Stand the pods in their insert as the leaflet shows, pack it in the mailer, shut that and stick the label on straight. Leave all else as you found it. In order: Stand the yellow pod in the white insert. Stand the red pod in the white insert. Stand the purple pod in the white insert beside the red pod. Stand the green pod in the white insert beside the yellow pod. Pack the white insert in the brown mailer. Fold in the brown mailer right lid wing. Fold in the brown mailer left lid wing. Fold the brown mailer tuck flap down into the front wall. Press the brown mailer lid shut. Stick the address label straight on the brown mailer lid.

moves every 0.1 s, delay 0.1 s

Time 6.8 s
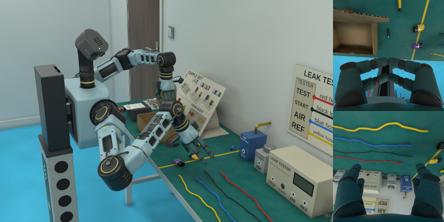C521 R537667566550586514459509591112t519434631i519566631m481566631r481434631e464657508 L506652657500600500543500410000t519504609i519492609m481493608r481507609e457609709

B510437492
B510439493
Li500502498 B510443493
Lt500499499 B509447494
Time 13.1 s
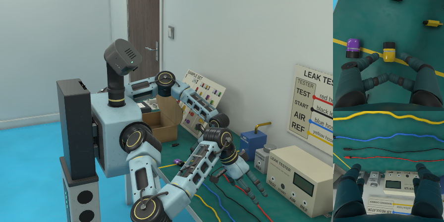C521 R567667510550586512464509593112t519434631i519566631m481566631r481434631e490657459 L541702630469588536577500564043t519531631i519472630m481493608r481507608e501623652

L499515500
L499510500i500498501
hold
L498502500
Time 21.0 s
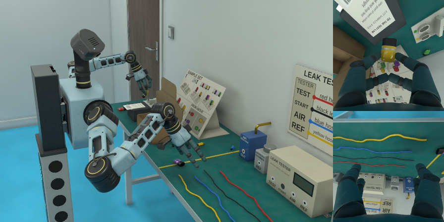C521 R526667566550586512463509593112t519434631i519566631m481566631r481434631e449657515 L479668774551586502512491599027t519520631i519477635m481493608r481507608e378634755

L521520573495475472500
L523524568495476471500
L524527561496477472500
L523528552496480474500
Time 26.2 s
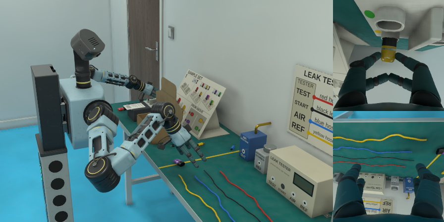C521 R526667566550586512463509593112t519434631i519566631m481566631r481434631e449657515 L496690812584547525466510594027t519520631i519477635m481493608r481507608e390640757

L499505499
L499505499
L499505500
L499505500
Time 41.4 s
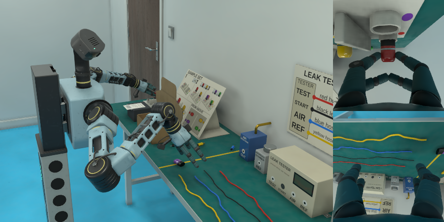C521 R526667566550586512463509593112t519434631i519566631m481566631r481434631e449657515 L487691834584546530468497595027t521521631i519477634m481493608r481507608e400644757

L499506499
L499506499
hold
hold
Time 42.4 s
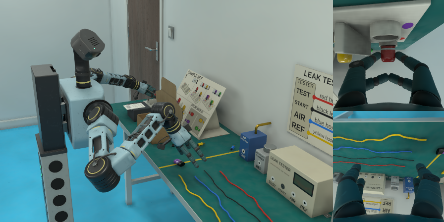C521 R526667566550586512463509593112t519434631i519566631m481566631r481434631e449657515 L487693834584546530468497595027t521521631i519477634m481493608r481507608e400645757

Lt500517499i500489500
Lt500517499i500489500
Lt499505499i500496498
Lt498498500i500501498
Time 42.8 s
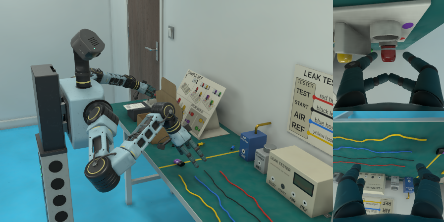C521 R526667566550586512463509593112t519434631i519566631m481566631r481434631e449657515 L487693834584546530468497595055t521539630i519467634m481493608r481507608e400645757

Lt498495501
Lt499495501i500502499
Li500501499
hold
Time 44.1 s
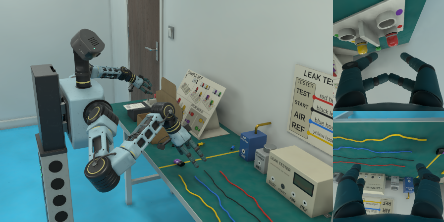C521 R526667566550586512463509593112t519434631i519566631m481566631r481434631e449657515 L478681824581555522492473596047t519533631i519470631m481493608r481507608e383637756

L483474449523531519500
L484475444524534519500
L486477439525536519500
L488480436525537518500
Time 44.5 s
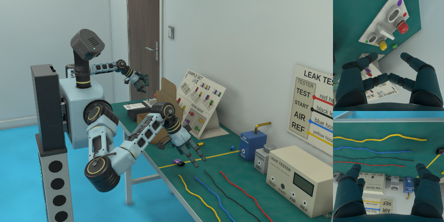C521 R526667566550586512463509593112t519434631i519566631m481566631r481434631e449657515 L473673806574567510533451580047t519533631i519470631m481493608r481507608e372638753

L492483432525538517500e485508494
L495485429524539515500e491507495
L498487426523541514500e496504497
L500489424521542513500
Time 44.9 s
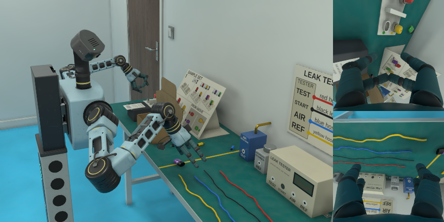C521 R526667566550586512463509593112t519434631i519566631m481566631r481434631e450658515 L470668783563577502570442541047t519533631i519470631m481493608r481507608e367641752

L503492421520542512500
L505495419519543510500
L508497418518543508500
L510499418517543507500
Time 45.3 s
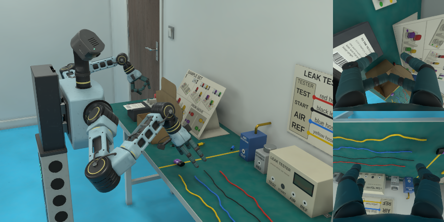C521 R526667566550586512463509593112t519434631i519566631m481566631r481434631e449657515 L472666756552585493584447490047t519533631i519470631m481493608r481507608e369638752

L512500418516543506500
L513502417515542505500e535478509
L515503418513542503500e541473508
L517505418512541501500
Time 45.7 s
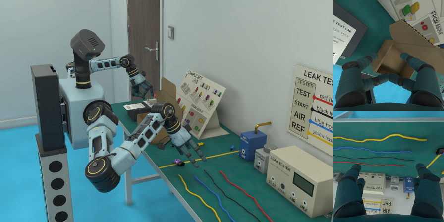C521 R526667566550586512463509593112t519434631i519566631m481566631r481434631e449657515 L476667729542590487570458443047t519533631i519470631m481493608r481507608e380632756

L518507420511540500500
L520508420510540499500
L521510420509540498500
L522511420508539497500e569474486
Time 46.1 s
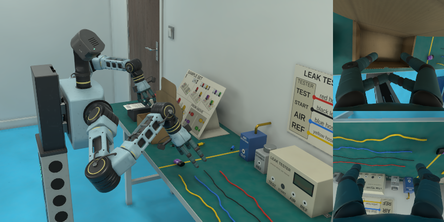C521 R526667566550586512463509593112t519434631i519566631m481566631r481434631e449657515 L483669703535592481537468413047t519533631i519470631m481493608r481507608e400622755

L524512421507538496500e571478479
L525514422506538494500e571483472
L527515423506538493500
L527517424505538492500
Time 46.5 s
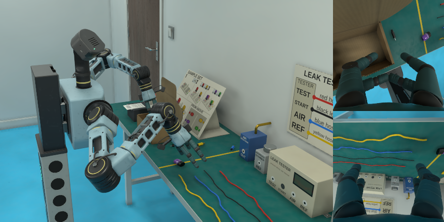C521 R526667566550586512463509593112t519434631i519566631m481566631r481434631e449657515 L491674676530592476494476403047t519533631i519470631m481493608r481507608e424615747

L529518425505537491500
L530520426505536489500
L531522427505536488500e554513450
L531525429504536487500e548517448
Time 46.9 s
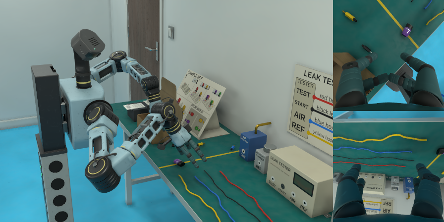C521 R526667566550586512463509593112t519434631i519566631m481566631r481434631e449657515 L501681652527591470453486413047t519533631i519470631m481493608r481507608e444618731

L529526437504534487500
L526526447503530487500
L519524462502521490500
L512521474501513493500
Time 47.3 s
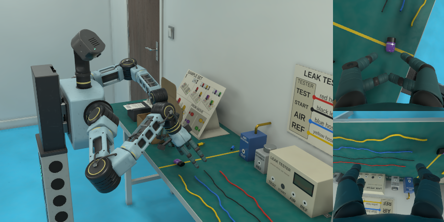C521 R526667566550586512463509593112t519434631i519566631m481566631r481434631e449657515 L510689633527590465424497435047t519533631i519470631m481493608r481507608e456624716

L506514486
hold
hold
hold
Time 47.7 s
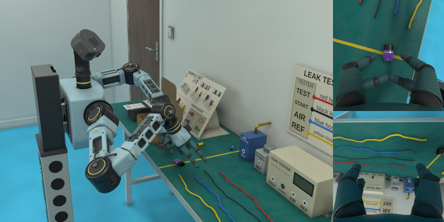C521 R526667566550586512463509593112t519434631i519566631m481566631r481434631e449657515 L512693629528589463421500439047t519533631i519470631m481493608r481507608e458627713

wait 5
L498500501
hold
hold
hold
L499507501
L499515501
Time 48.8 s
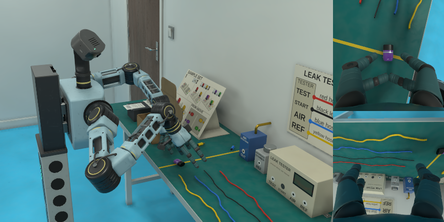C521 R526667566550586512463509593112t519434631i519566631m481566631r481434631e449657515 L512693629528589463421500439047t519533631i519470631m481493608r481507608e458627713

L499523501
L499525501
L499524501
L499522501
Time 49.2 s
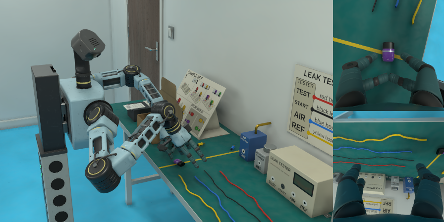C521 R526667566550586512463509593112t519434631i519566631m481566631r481434631e449657515 L512702629528589463421500439047t519533631i519470631m481493608r481507608e458631713

L499517501
L499513501
L498508501
hold
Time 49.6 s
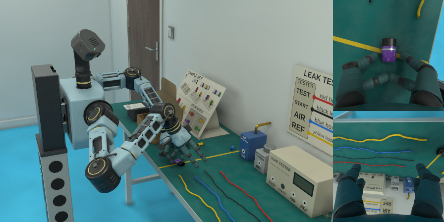C521 R526667566550586512463509593112t519434631i519566631m481566631r481434631e449657515 L512707630528589463421500439047t519533631i519470631m481493608r481507608e459634712

hold
L499499500
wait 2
Lt500488500i500509501
Li500508501
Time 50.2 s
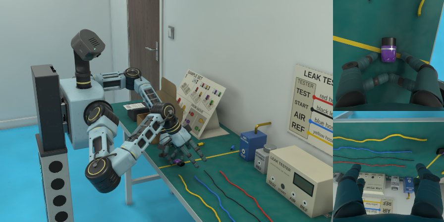C521 R526667566550586512463509593112t519434631i519566631m481566631r481434631e449657515 L512707629528589463421500439042t519530632i519472632m481493608r481507608e459634712

Li500509501
Li500510500
Li500510500
Lt499497499i500511499
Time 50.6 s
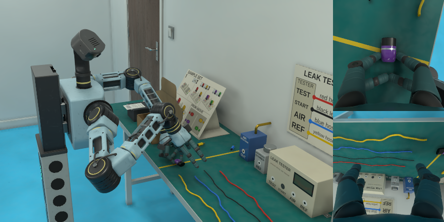C521 R526667566550586512463509593112t519434631i519566631m481566631r481434631e449657515 L512707630529589463421500439028t519523632i519478633m481493608r481507608e459633712

Lt499496498i500510498
Lt499494497
Lt500493497
Lt500492498
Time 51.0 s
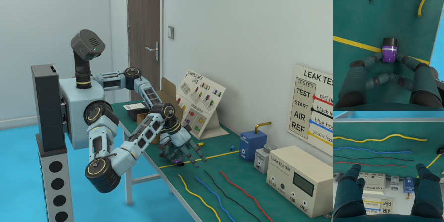C521 R526667566550586512463509593112t519434631i519566631m481566631r481434631e449657515 L512707630529589463421500439027t518522630i519479634m481493608r481507608e459633712

Lt501491499
Lt502491499
Lt502491500
hold
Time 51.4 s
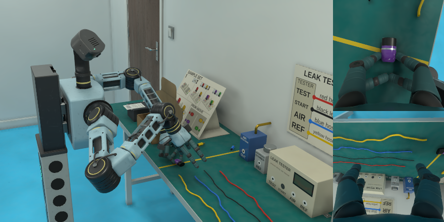C521 R526667566550586512463509593112t519434631i519566631m481566631r481434631e449657515 L512707629529589463421500439026t520521632i519478634m481493608r481507608e459633712

L499496500499500500500
L498487499498499501500
L494474497492497503500
L489461493484493507500
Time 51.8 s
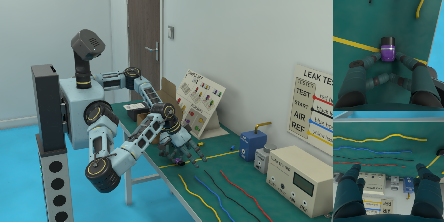C521 R526667566550586512463509593112t519434631i519566631m481566631r481434631e449657515 L512703629528588461422497438027t520520633i519477634m481493608r481507608e458632713

L485454490475489510500
L485451488469486513500
L488451490465484515500e484513530
L493452494465482516500
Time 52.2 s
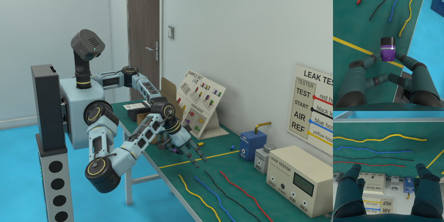C521 R526667566550586512463509593112t519434631i519566631m481566631r481434631e449657515 L507688625524576439434467433026t520520633i519477634m481493608r481507608e454634723

L497455498467482515500
L500461502471484514500
L501468504475486511500
L502476505481489509500
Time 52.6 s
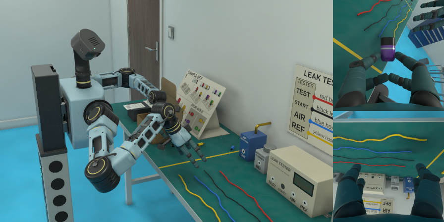C521 R526667566550586512463509593112t519434631i519566631m481566631r481434631e449657515 L507673624527556421455435439026t520520633i519477634m481493608r481507608e449638731

L501484504487493506500
L501491502
hold
hold
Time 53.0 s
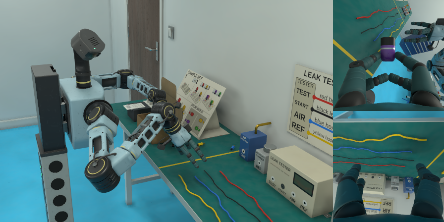C521 R526667566550586512463509593112t519434631i519566631m481566631r481434631e449657515 L508669625529548417462426444026t520520633i519477634m481493608r481507608e447640733

hold
hold
B499504499
B498511496
B497519493
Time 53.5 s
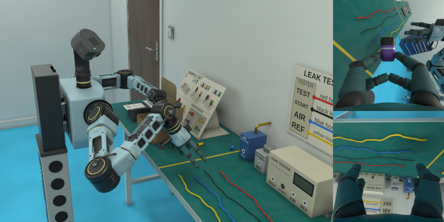C521 R526667566550586512463509593112t519434631i519566631m481566631r481434631e447657516 L507669625529548417462426444026t520520633i519477634m481493608r481507608e446640734

B496527490
B494535487
L498499501 B493543484
B492549481
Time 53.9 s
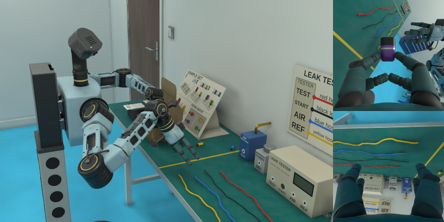C521 R517667573551586510466509594112t519434631i519566631m481566631r481434631e436657526 L501669633526548416461426445026t520520632i519477634m481493608r481507608e443640744

B491555479
B490560478
B490565476
B489568474
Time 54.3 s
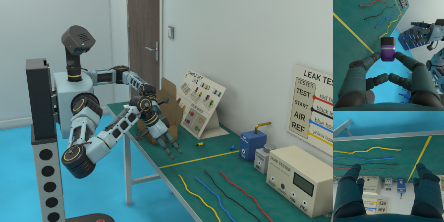C521 R501667586551586507472509596112t519434631i519566631m481566631r481434631e417657545 L488669646521548415457426448026t520520633i519477634m481493608r481507608e437640762

B489571473
B489573473
B489575473
B488575472
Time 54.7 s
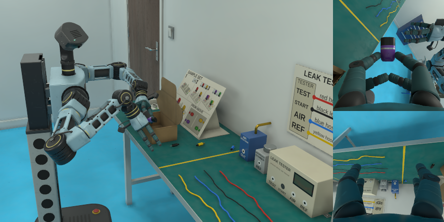C521 R482667604552586503479509597112t519434631i519566631m481566631r481434631e395657570 L474669665515548414453426451026t520520633i519477634m481493608r481507608e432640785

B488574472
B489571473
B490569475
B490565476
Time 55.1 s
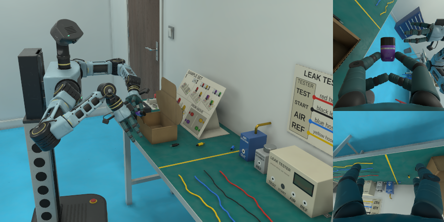C521 R464667624552585499487509599112t519434631i519566631m481566631r481434631e375657596 L461669686508548413450426455026t520520633i519477634m481493608r481507608e429640808

B490561477
B491555479
B492550481
B493543484
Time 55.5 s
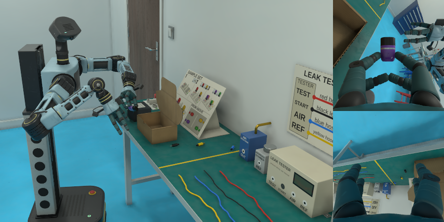C521 R451667641552586496494509599112t519434631i519566631m481566631r481434631e361657618 L452669703502548412447426458026t520520633i519477634m481493608r481507608e427640826

B494536487
B495528490
B496521492
B498512495
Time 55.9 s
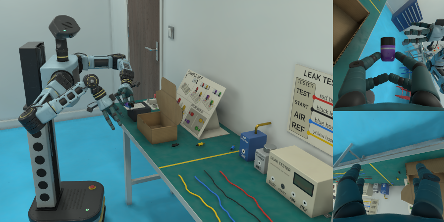C521 R444667651551586494497509600112t519434631i519566631m481566631r481434631e354657630 L447669713499548412445426460026t520520633i519477634m481493608r481507608e427640836

hold
hold
hold
hold
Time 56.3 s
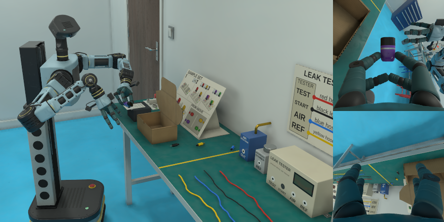C521 R443667652551586494498509600112t519434631i519566631m481566631r481434631e353657631 L447669714499548412445426460026t520520633i519477634m481493608r481507608e427640836

hold
hold
hold
hold
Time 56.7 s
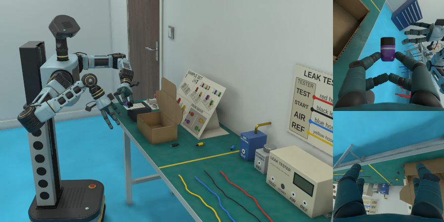C521 R443667652551586493498509600112t519434631i519566631m481566631r481434631e353657631 L447669714499548412445426460026t520520633i519477634m481493608r481507608e427640836

L503492504496496502500
L508483508491491506500
L516471515484484511500
L523464522479479517500
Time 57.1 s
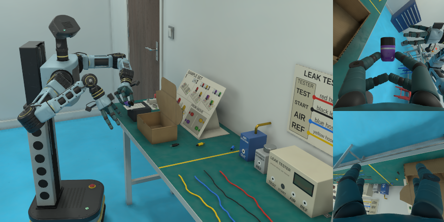C521 R443667652551586494498509600112t519434631i519566631m481566631r481434631e353657631 L448666716502543410450422461026t520520633i519477634m481493608r481507608e426640840

L530461529474476521500
L535462534472475524500
L538466539470475525500
L539471544469475526500
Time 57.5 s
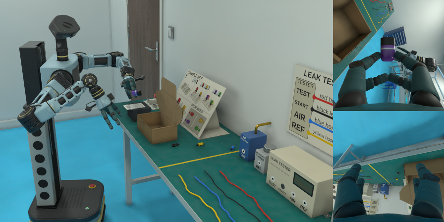C521 R443667652551586494498509600112t519434631i519566631m481566631r481434631e353657631 L459653725520519404481405477026t520520632i519477634m481493608r481507608e420639850

L540479550468475526500
L539484554468474526500
L538492558469474526500
L536497561469474526500
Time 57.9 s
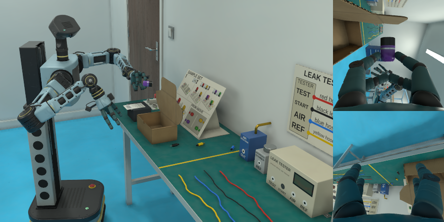C521 R443667652551586494498509600112t519434631i519566631m481566631r481434631e353657631 L473645741545496411513402512026t520520632i519477634m481493608r481507608e414636859

L532504563469474526500e481510519
L528509566469474525500e481510517
L522514567470473525500
L518518569470473525500
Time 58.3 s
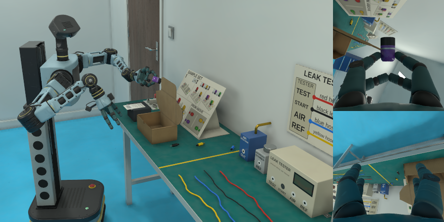C521 R443667652551586494498509600112t519434631i519566631m481566631r481434631e353657631 L485646762572485432532420551026t520520632i519477634m481493608r481507608e407639865

L512523570470472525500
L506527570470472525500
L499531569471471525500e477505515
L493534569472470525500
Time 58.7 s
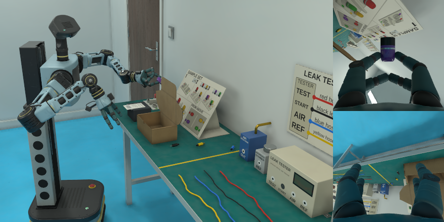C521 R443667652551586494498509600112t519434631i519566631m481566631r481434631e353657631 L490653786592492463529453583026t520520632i519477634m481493608r481507608e399643871

L486536567473469526500
L481539566475468526500
L475541562476468526500
L472543558478469526500
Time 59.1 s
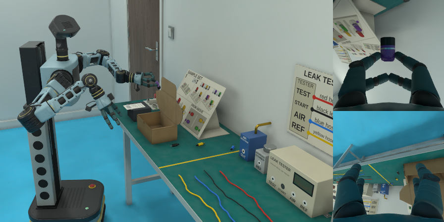C521 R443667652551586494498509600112t519434631i519566631m481566631r481434631e353657631 L486666809599514496506487599026t520520632i519477634m481493608r481507608e391643875

L472543550481472525500
L475541541485476522500
L483536529490483516500
L491529518494489510500
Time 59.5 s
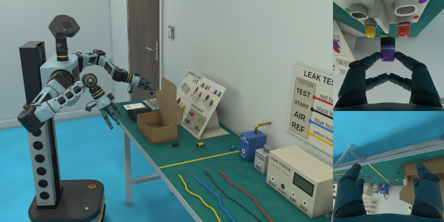C521 R443667653551586494498509600112t519434631i519566631m481566631r481434631e353657631 L477681826589541520476506597026t520520632i519477634m481493608r481507608e386643878

L497519509
L499509504
hold
L499500500500500501500
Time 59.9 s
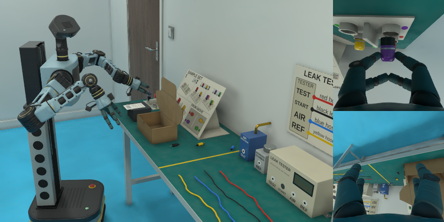C521 R443667653551586493498509600112t519434631i519566631m481566631r481434631e353657631 L476687830585548524469507595026t520520632i519477634m481493608r481507608e386644877

hold
hold
hold
L499499500
hold
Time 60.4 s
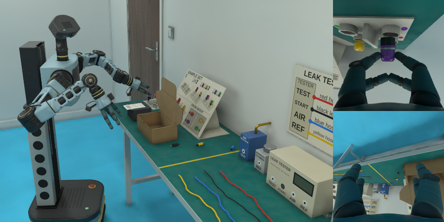C521 R443667653551586493498509600112t519434631i519566631m481566631r481434631e353657631 L476687830584548524469507595026t520520632i519477634m481493608r481507608e386644877

hold
L499499500
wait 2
L499500500501499500500e504497499
L499500499503498500500
L499501499505497499500
L498502500507496499500
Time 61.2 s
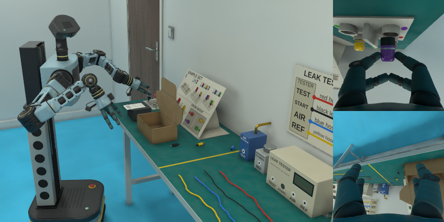C521 R443667653551586493498509600112t519434631i519566631m481566631r481434631e353657631 L476687830584548526468505594026t520520632i519477634m481493608r481507608e388644877

L498503500507496499500
L498504500
L499506500
L499506500
